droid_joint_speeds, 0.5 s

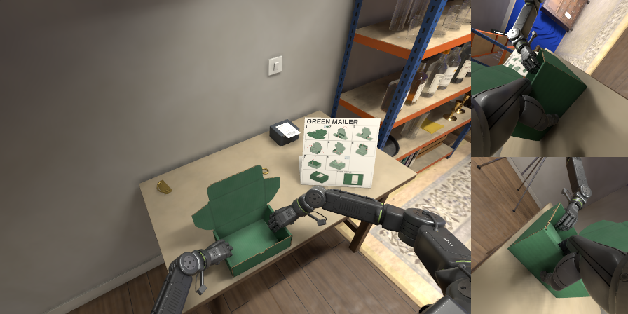R joints 46 44 -59 84 95 -49 -73, 548 -149 813, 28 12 -95, 5 99 14, 17, tips 13 28 102, 18 58 105, 3 58 105, -10 58 102, -24 56 92. L joints 52 36 -70 75 110 -43 -84, 558 77 800, 27 -26 -93, 3 97 -26, 6, tips 12 -28 104, 17 -46 104, 3 -48 104, -11 -49 102, -24 -53 91. Torso joints 714. Base. Camera 145 184 1672, 67 -30 -68, -47 -88 -8

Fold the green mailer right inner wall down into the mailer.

[0.00, 0.00, 0.00, 0.00, 0.00, 0.00, 0.00, 0.99, -0.001, -0.003, 0.002, 0.000, 0.000, 0.000, 0.000, 0.000, 0.000, 0.000, 0.000, 0.000, 0.000, -0.006, -0.001, 0.00, 0.00, 0.00, 0.00, 0.00, 0.00, 0.00, 1.00, 0.000, 0.000, 0.000, 0.000, 0.000, 0.000, 0.000, 0.000, 0.000, 0.000, 0.000, 0.000, -0.003, -0.002, 0.000, 0.000, 0.000, 0.000, 0.000]
